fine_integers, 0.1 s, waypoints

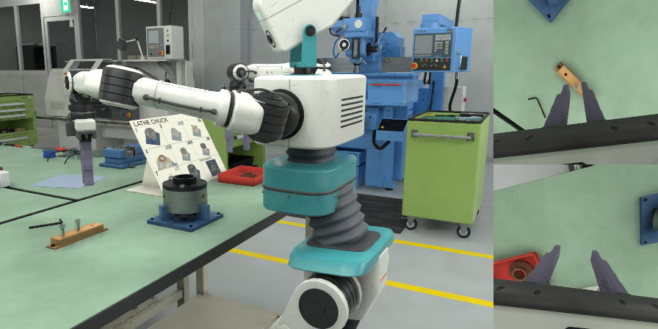R 424 -260 979, 0 0 -100, 35 94 0, 64. L 559 294 960, -1 0 -100, -80 59 0, 24. Base. Camera -457 1191 1256, 49 -85 -20, -86 -50 0
42395,-26007,97856,5519,30914,0,6427,55866,29400,96020,14112,-27964,3,2431,0,0,0

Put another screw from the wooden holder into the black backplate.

42426,-25928,97821,5267,30956,8,6486,58211,32078,87464,22301,-22103,-82,2430,-13,0,2
